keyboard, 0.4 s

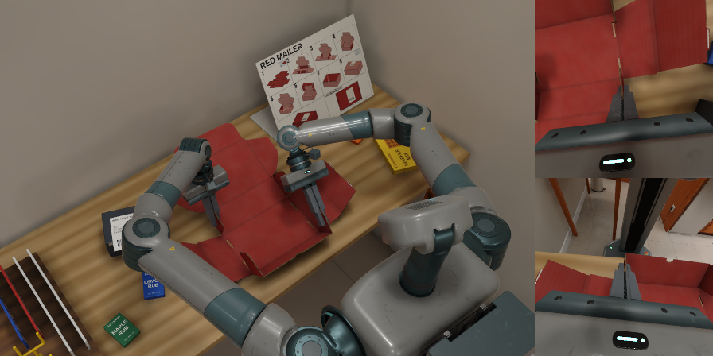R 161 1350 951, 38 66 -65, -84 -5 -53, 2. L -149 1368 966, 15 97 -17, -82 3 -57, 2. Base. Camera 1413, 0 77 64, 100 0 0

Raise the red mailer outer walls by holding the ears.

R> a5 w6 k5 l4 x2 L> d1 r1 s2 i2 j1 x2
